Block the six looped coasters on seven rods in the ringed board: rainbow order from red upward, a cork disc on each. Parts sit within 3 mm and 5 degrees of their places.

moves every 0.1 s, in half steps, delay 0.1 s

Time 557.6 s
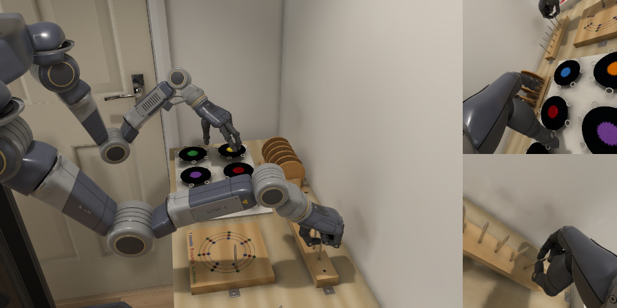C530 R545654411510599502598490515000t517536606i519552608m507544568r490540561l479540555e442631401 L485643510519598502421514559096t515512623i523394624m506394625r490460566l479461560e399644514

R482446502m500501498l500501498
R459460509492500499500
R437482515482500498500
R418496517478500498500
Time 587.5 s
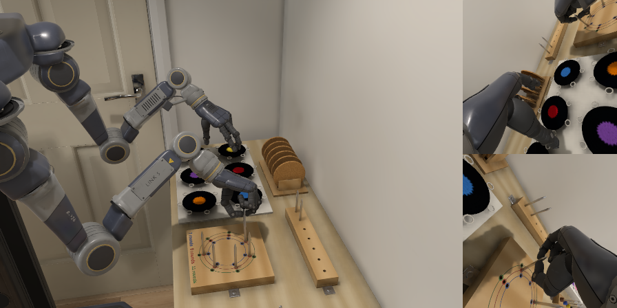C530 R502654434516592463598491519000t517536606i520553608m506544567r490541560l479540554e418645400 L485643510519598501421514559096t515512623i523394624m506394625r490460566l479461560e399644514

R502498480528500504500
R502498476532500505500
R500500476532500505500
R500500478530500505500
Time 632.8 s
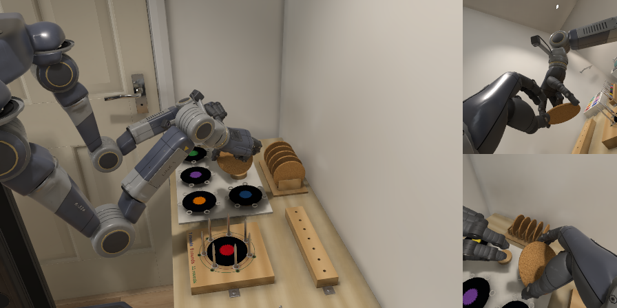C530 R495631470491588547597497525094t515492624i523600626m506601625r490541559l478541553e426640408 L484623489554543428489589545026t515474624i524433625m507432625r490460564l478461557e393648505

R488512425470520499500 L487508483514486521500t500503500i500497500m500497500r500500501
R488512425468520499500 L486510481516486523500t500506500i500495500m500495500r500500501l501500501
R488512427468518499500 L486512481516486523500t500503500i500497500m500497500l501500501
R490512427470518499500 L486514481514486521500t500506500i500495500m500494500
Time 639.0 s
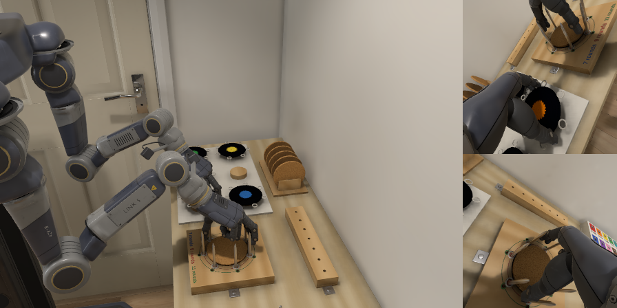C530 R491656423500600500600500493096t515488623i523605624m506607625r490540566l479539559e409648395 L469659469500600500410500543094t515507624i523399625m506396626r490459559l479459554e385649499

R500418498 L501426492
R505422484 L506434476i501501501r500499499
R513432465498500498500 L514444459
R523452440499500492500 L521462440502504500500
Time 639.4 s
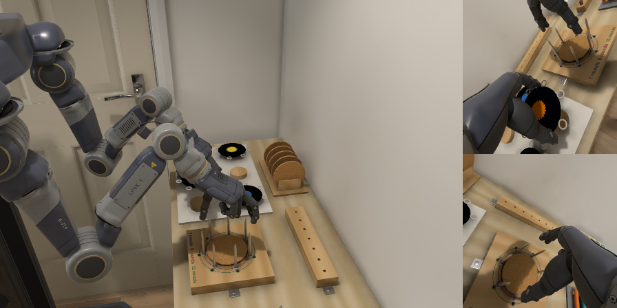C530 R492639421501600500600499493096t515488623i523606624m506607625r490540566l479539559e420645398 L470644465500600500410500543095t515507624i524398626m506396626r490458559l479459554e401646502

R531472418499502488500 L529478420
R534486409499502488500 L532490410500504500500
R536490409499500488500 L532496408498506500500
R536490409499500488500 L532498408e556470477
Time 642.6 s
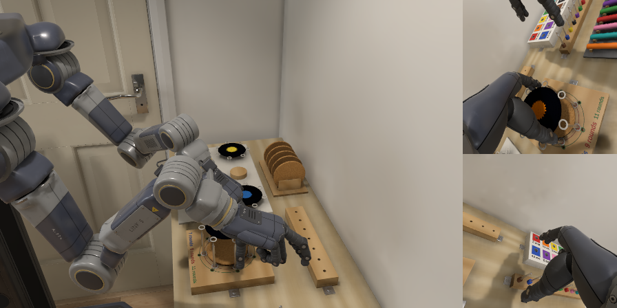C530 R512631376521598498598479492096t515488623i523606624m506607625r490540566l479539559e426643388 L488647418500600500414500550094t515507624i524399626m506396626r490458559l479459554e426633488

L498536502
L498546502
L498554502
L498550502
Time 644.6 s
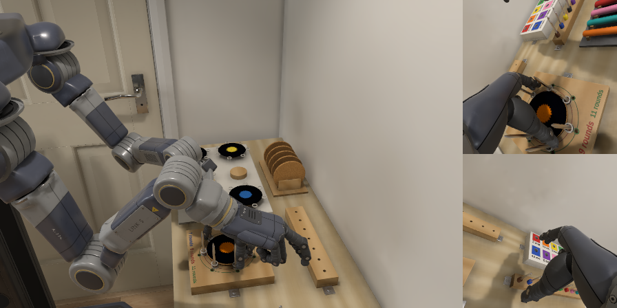C530 R512631376521598497598479492096t515488623i523606624m506607625r490540566l479539559e426643388 L489657418500600500414500550096t515511624i523397625m506396626r490460566l478460558e422635488

L498434502t500495501
L498434502t500492502i500503501m500502500r500500498l501500499
L501440512500502498500t500498500i500503500m500504500r499500500l500501500
L504448526500504498500t500497500i500505500m500504500r500500501
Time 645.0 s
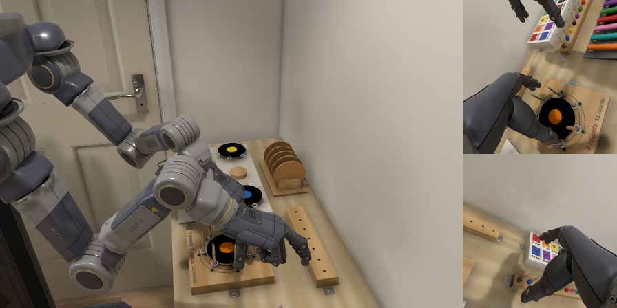C530 R512631376521598498598479492096t515488623i523606624m506607625r490540566l479539559e426643388 L489643418501600500414500551090t515504625i523400626m506398626r490460565l479461559e427631487

L507466541503508494500m500504499r500500501l500500501e510492525
L510484549503514490500t500497500i501504500m500504500
L511496559503518488500t500497500m500505500
L514498567503518488500t500499500i500501500m500502500
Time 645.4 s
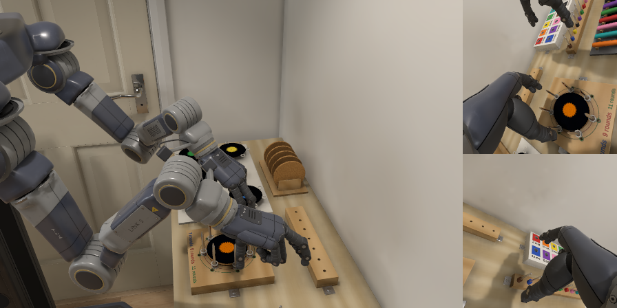C530 R512631376521598498598479492096t515488623i523606624m506607625r490540566l479539559e425643388 L492638429507600502419505559082t515501625i524405626m506403625r490460566l479461560e427632494

L516498572505518488500t500495500i500502500m500503500r500499498l500500498
L514498573505520486500t500497500i500504500m500505500r500499500l500501500
L514498573505520486500m500505500r500500501l500500501
L516500572503518488500t500497500i500504500m500505500l500500501
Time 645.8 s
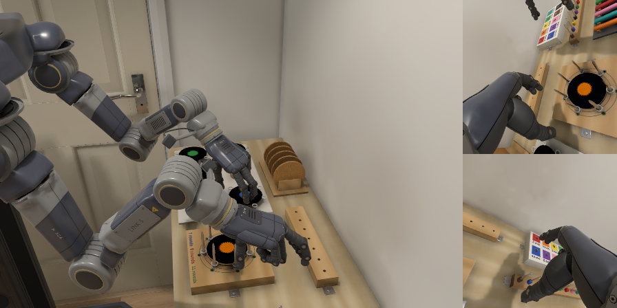C530 R512631376521598498598479492096t515488623i523606624m506607625r490540566l479539559e425643388 L496638445517598504430510570074t515497625i524409626m506409625r490459566l479461559e422635502

L516498572503518488500i500504500m500505500
L514498573505518488500t500495500i500504500m500505500
L516498574505518486500t500498500i500504500m500505500
L516500572505518486500t500496500i500504500m500505500
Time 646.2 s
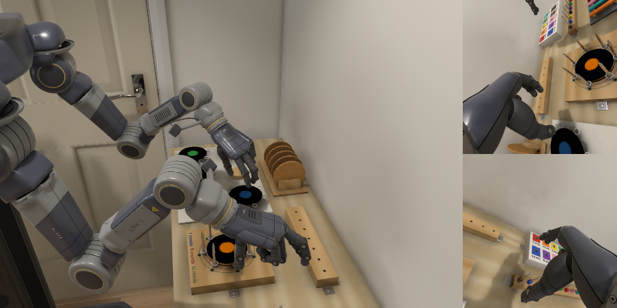C530 R512631376521598497598479492096t515488623i523606624m506607625r490540566l479539559e425643388 L500638461527596504441514580064t515493625i524414626m506415625r490460566l478461560e418637509

L516500572505518488500i500504500m500505500
L516500572505518488500t500495500i500504500m500505500
L516498572503518488500t500492500i500505500m500505500
L514498571503520488500t500495500i500505500m500505500
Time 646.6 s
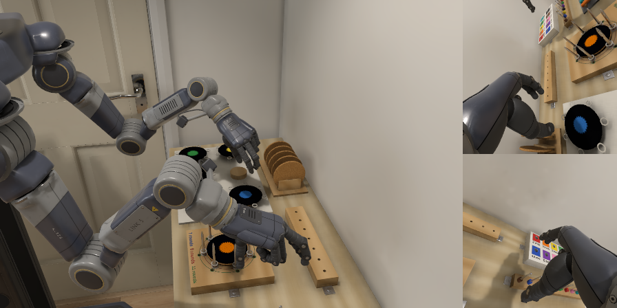C530 R512631376521598497598479492096t515488623i523606624m506607625r490540566l479539559e425643388 L505638477536593502454516587053t515488625i524419626m506421625r490460566l478461560e415636515

L514498573505520486500i500505500m500505500
L516498574505518486500t500497500i500505500m500505500
L516498572505518486500t500496500i500506500m500504500
L516500572505518488500t500496500i500506500m500505500
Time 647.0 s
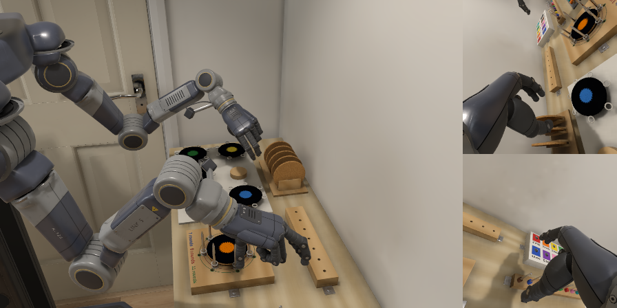C530 R512631376521598497598479492096t515488623i523606624m506607625r490540566l479539559e425643388 L509637493546589499469517594042t515483625i524426626m506427625r490460566l478461560e415634520

L516500572505518488500t500495500i500505500
L516498572505518486500t500495500i500506500m500505500
L514498567505518486500t500494500
L513500563503518488500t500494500i500505500m500505500
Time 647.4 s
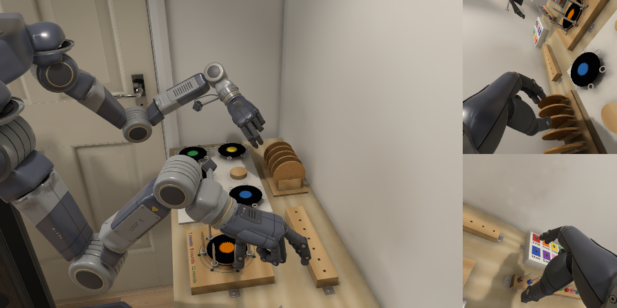C530 R512631376521598497598479492096t515488623i523606624m506607625r490540566l479539559e425643388 L513637508553584495484516597029t516477625i524433626m506433625r490460566l478461560e417630526

L512502551503516488500t499494500m500503500
L511504535505514490500t500495499i500503500r500500499
L516514529503508494500m500502500
L525526530t500496499i500502499
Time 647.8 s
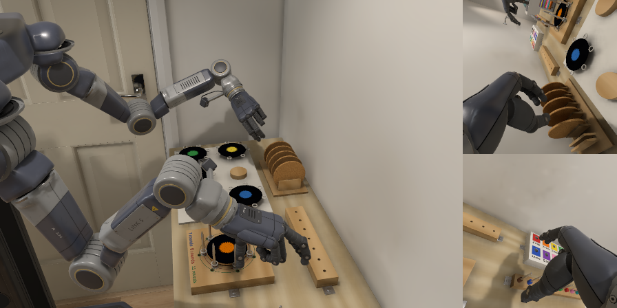C530 R512631376521598497597479492096t515488623i523606624m506607625r490540566l479539559e425643388 L516639518558581491495514599019t515471624i524437626m506436625r490460566l478461560e420626530

L526532522t500499500i500501500
L523530512502500500500t500499500i500502500
L512520503t500496499i499503499m500503499r500500498l501500498
Lt499500500i500501500m500501500r500500501l501500500
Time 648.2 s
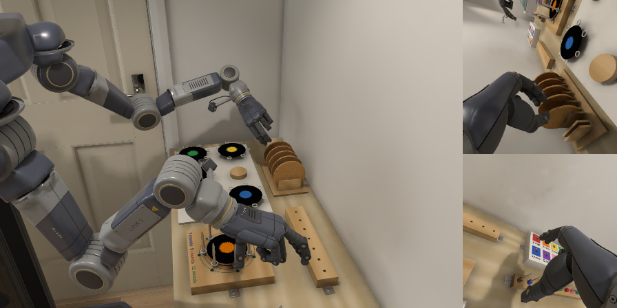C530 R512631376521598497598479492096t515488623i523606624m506607625r490540566l479539559e425643388 L522645521558581491495514599015t515468624i524439625m506438625r490460565l479461559e423622530

Lt500496499i500502499m500502499r500500499l500500499
Lr500500497l500500498
Lt500501501i500498501m500499501r500500501l500500501
Li500497501m500499501
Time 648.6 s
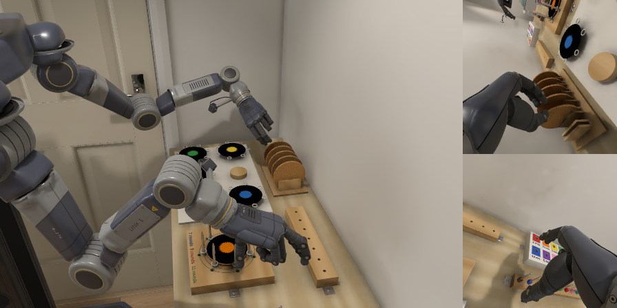C530 R512631376521598497597479492096t515488623i523606624m506607625r490540566l479539559e425643388 L521645521558581492495514599011t515466623i524440625m506439625r490460564l479461558e423623530

L498498498r500500502
L498498496
hold
hold
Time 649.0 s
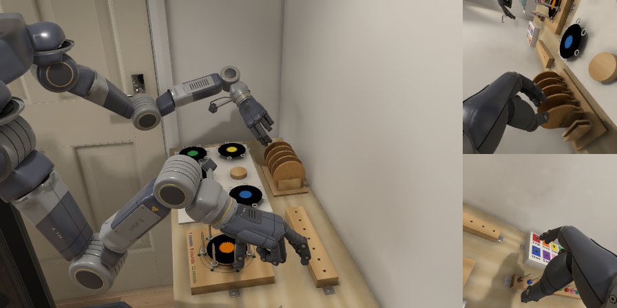C530 R512631376521598497598479492096t515488623i523606624m506607625r490540566l479539559e425643388 L522645521558581492495514599015t515468625i524438625m506438625r490460566l479461560e423623530

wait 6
L504512502
L512524503498500500500
L516526503
L514520501500500498500t500495500i500504500m500504500
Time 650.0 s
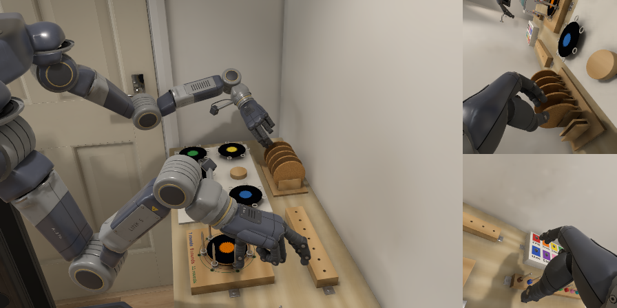C530 R512631376521598497597479492096t515488623i523606624m506607625r490540566l479539559e425643388 L523649521558581491495515599015t515468625i524438625m506438625r490460566l479461560e425621529

L508512501t500494500i500505500m500505500
R496498500 Lt500494500i500505500m500505500
Lt500494500i500505500m500505500
L498498500t500495500i500505500m500505500
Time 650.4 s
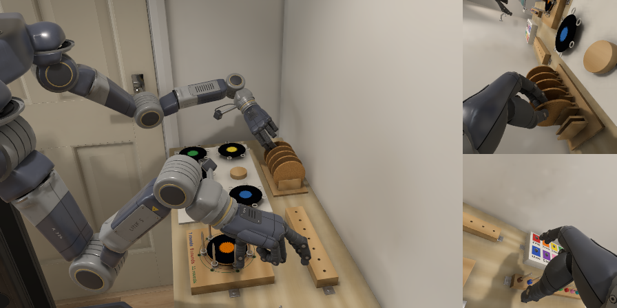C530 R512630376521598497597479492096t515488623i523606624m506607625r490540566l479539559e425643388 L525652522559580491495515599005t515463625i524443626m506443626r490460566l479461560e426621529

Lt500499500i500506500m500501500
Lt501494498i499502499m500502498l500500499
Lt501489496i499503498m500504497r500500498l500500498
Lt501488496r500500497l501500497
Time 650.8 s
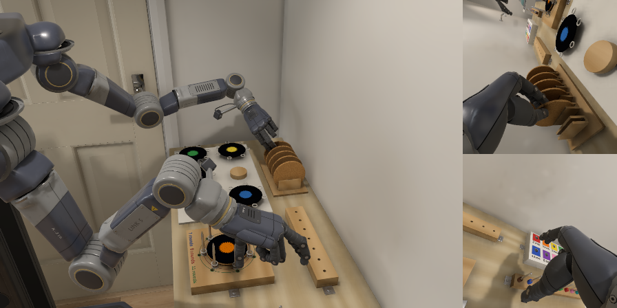C530 R512631376521598497597479492096t515488623i523606624m506607625r490540566l479539559e425643388 L525652522559580491495515599002t515462625i524445626m506445625r490460566l479461559e426620529

Li499504498r500500497
Lt501491497i499505498r500500497l501499497
Lm499505498r500500497
hold
Lr500500497l500500498
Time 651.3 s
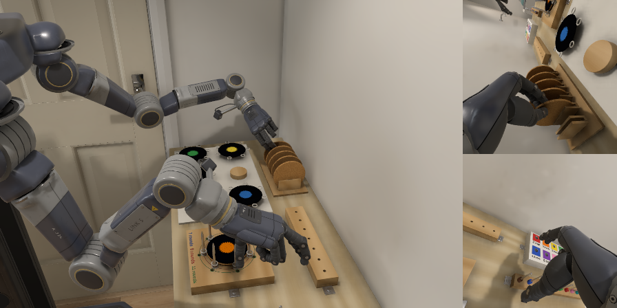C530 R512631376521598497598479492096t515488623i523606624m506607625r490540566l479539559e425643388 L525652522559580491495515599001t515461625i524445626m506445625r491460561l479460555e426621529

L498484498
L496464498e503490512
L494446499r499499498l500499498
R498498500 L490436499
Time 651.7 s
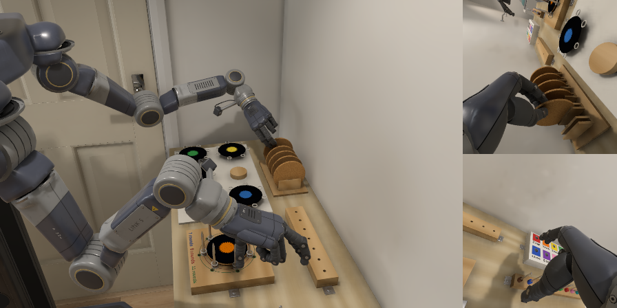C530 R512631376521598497598479492096t515488623i523606624m506607625r490540566l479539559e425643388 L525645522559580491495514599001t515461625i524445625m506445625r490460558l479460553e426619531

R497494514504496500500 L474432496
R493492536508494503500 L455434492r500499499l500499499
R489486559514490505500 L441442485498500502500
R489480581517486508500 L440450475494500501500
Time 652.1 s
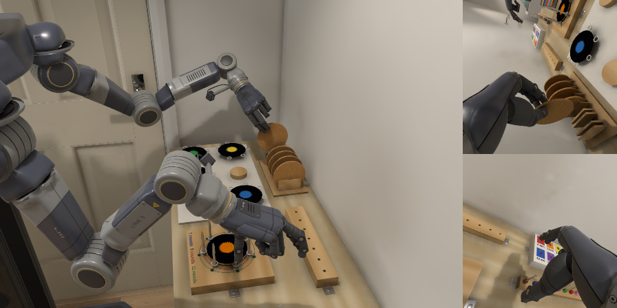C530 R510629384518598504598482496096t515488623i523606624m506607625r490540566l479539559e427642390 L517631520559581491495515599001t515461625i524445625m506445625r490459557l478458551e422622532

R488478593519482510500 L452466474482502500500t501490497r500498499
R486478597521482510500 L468484473472502502500
R487478599521482508500 L475496470466502503500
R487480599521482508500 L473498464464502503500
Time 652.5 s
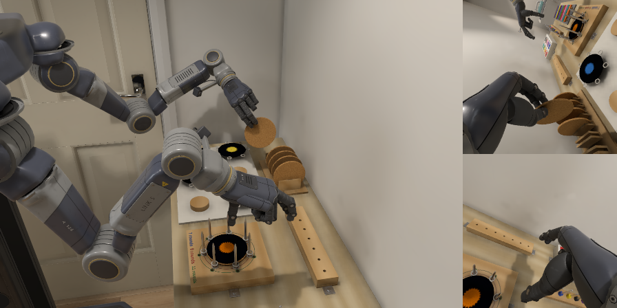C530 R508624406510597521599488507096t515488623i523606624m506607625r490540566l479539559e431640394 L509626513557578476496533594001t515461625i524445625m506445625r490457556l478458551e417628530

R485480599521482510500 L471498459466500501500
R486478597521482510500 L470500457466500501500
R486478597521482510500 L471500459466502501500
R487478599521484510500 L471500459466502503500
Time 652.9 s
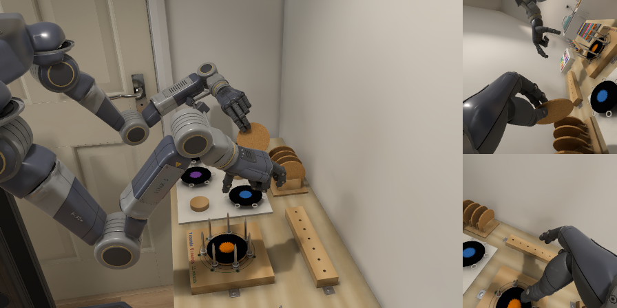C530 R504620429499593537598494519096t515488623i523606624m506607625r490540566l479539559e435637400 L502626503556569455496556582001t515461625i524445625m506445625r490457556l478458551e412635523

R487478599521484508500 L471500459466500503500
R488480597523482508500 L471500459466500501500
R487486585521484508500 L472500457466502501500
R488494569515488507500 L472500457466502501500
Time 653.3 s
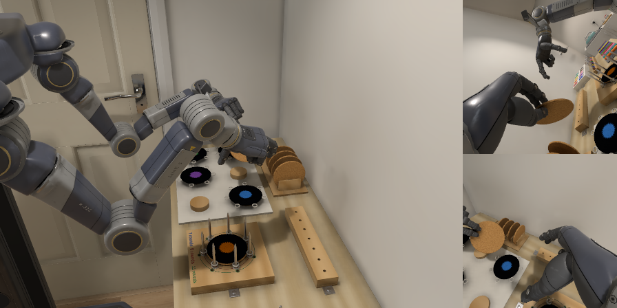C530 R502616451487586550595497530096t515488623i523606624m506607625r490540566l479539559e437634406 L496626494555556438495576565001t515461625i524445625m506445625r490457556l478458551e405642515

R489504563510492503500 L471502459468500501500
R488510565 L473502464470500501500
R487520563 L478500472476502502500
R487524561 L486500479484502501500
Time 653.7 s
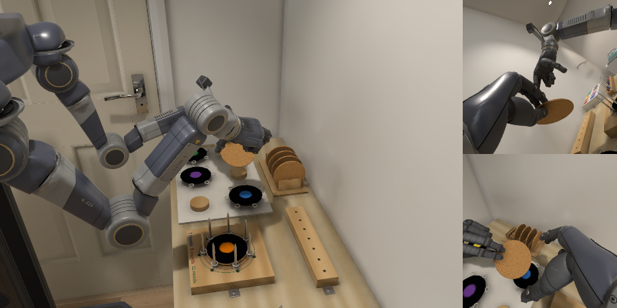C530 R499618465484583553594497534096t515488623i523606624m506607625r490540566l479539559e434635410 L491626486554542427494588546001t515461625i524445625m506445625r490457556l478458551e398646508

R488524551 L493500489492500501500
R491518539
R494510522
hold
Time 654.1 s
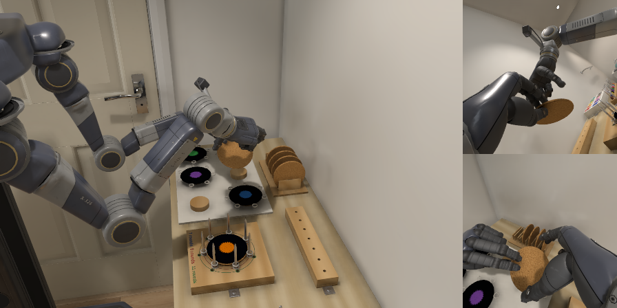C530 R497622475484583553594497534096t515488623i523606624m506607625r490540566l479539559e432636412 L490626485554539425493590543001t515461625i524445625m506445625r490457556l478458551e397647506

hold
R498498498
hold
L498498498
R498498496
R499498494 L498498496
hold
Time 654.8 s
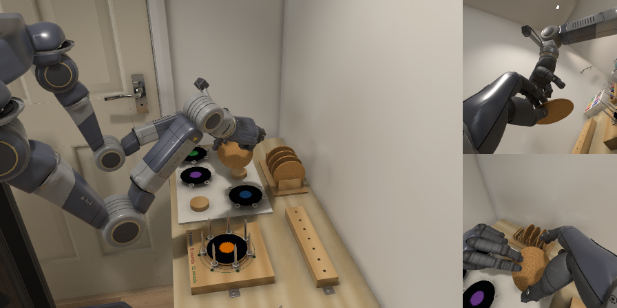C530 R497622474484583553594496534096t515488623i523606624m506607625r490540566l479539559e432636412 L490626484554540426493590543001t515461625i524445625m506445625r490457556l478458551e397647506

hold
hold
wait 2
R496510504
R493518511498502498500
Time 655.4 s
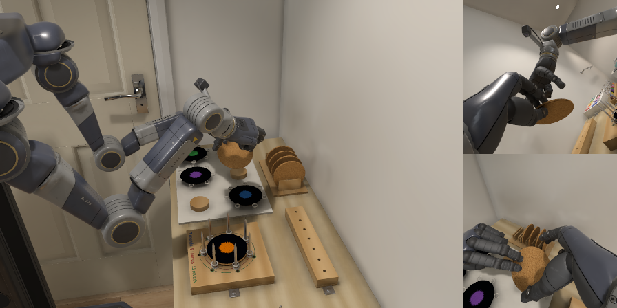C530 R497623475484583553594496534096t515488623i523606624m506607625r490540566l479539559e431636412 L490626484554540425493590543001t515461625i524445625m506445625r490457556l478458551e397647506

R491520513
R493518511498502498500
R495518510
R495514508
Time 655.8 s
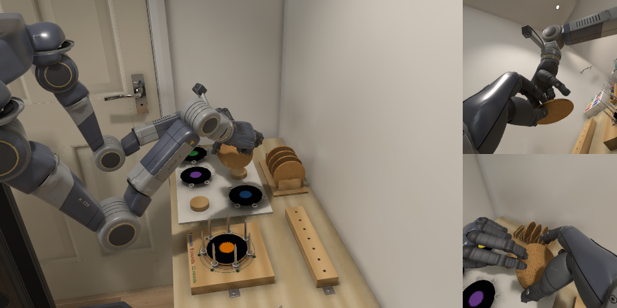C530 R496628478486584552595496532096t515488623i523606624m506607625r490540566l479539559e428638412 L490626484554540425493590543001t515461625i524445625m506445625r490457556l478458551e397647506

R496508504
hold
hold
Rt500510502i500493501m500495500
Rt500511502
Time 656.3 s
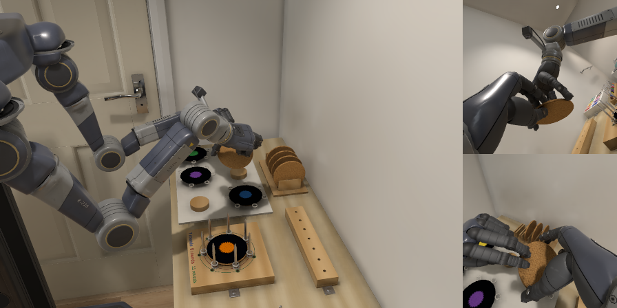C530 R496629478486584552595496532096t515488623i523605624m506607625r490540566l479539559e428638412 L490626484554540425493590543001t515461625i524445625m506445625r490457556l478458551e397647506

Ri500494500m500495500
Rt500503501i500499500m500499500
Rt500508502i500497501m500497501r500500499l500500499
Rr500500497l500500497
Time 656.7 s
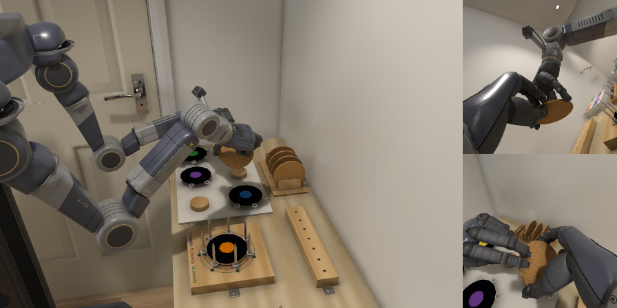C530 R496629478486584552595496532093t515493624i523600625m506603625r490540566l479539559e428638412 L490626484554540426493590543001t515461625i524445625m506445625r490457556l478458551e397647506

Rt501509501
Rm500496500r500500497l501500497
Rr500500497
Rr500500497l500501498
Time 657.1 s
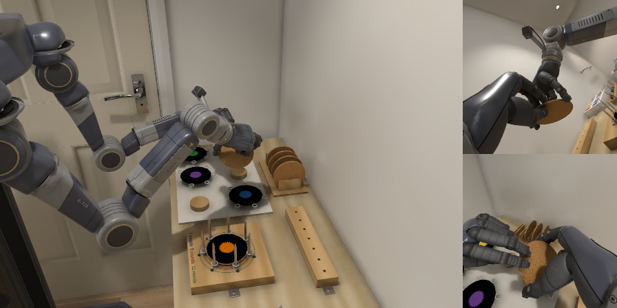C530 R496629478486584552595496532092t515494624i524600625m506603625r490540562l479539556e428638412 L490626484554540426493590543001t515461625i524445625m506445625r490457556l478458551e397647506

hold
Lt501493498i499504499m500503499
Rt500508502r500501499l500501499 L496498498t500497499i500501499m500501499
Lt500501500i500499500m500499500
L496498500t500502500i500498500m500498500
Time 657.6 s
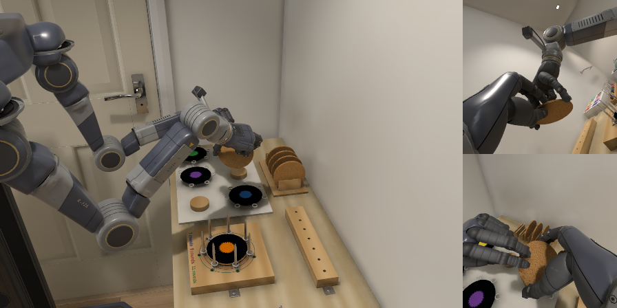C530 R496629478486584552595496532092t515493624i524599625m506602625r490541560l478541554e428638412 L490626484554540426493590543003t514462625i524444625m506444625r490457556l478458551e396647506

Rr500501499 Lt500503500i500496500m500497500
Lt500504500i500495500m500496500
L498496500i500497500r500501502l500501501
L489490509t501507500i500494500m500494500r500503503l500501503
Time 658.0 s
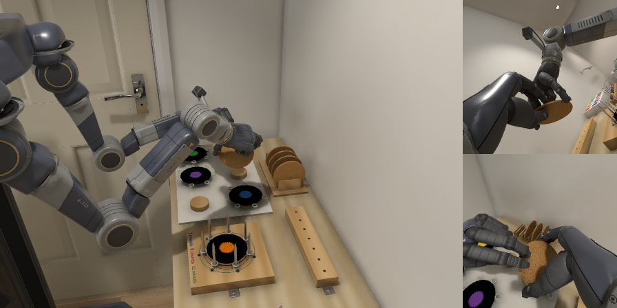C530 R496629478486584552595496532092t515494624i524600625m506603625r490542559l478541553e428638412 L490625484554540425493590543011t514466625i524440625m506440625r490457556l478459551e396647506

R498498496 L482484519t501503500i500498500m500497500r500502506l500501503
R495500484496504500500 L479484528t501506499i500494500m500494500r500501504l501502506
R495504469488508499500 L479486532t500502499i500498500m500498500l501501504
R490508451482512498500 L487492529503492508500t500506500i500494500m500494500r500500502l501501504
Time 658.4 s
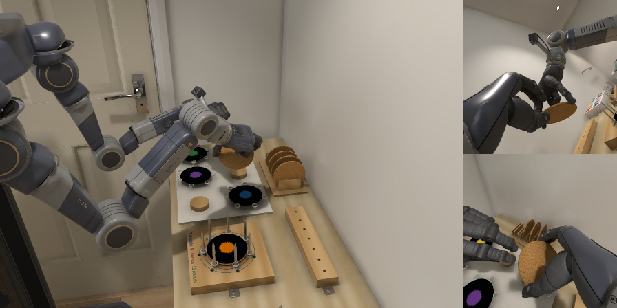C530 R496629475488586549595497530092t515494624i524600625m506603625r490542559l478541553e427639411 L486622490554540426493590543022t515472624i524434625m506434625r490459562l479461557e396647507

R490512435476516500500 L496500526509486517500t500504500i500497500m500497500r500500502l500500502
R488512427472520500500 L500506528512482521500t500506500i500494500m500494500r500500502l500500502e489500509
R488512425472520500500 L503510534512480523500t500503500i500497500m500497500r500500502
R488514425470520499500 L505512537512480525500t500506500i500495500m500494500r500500502
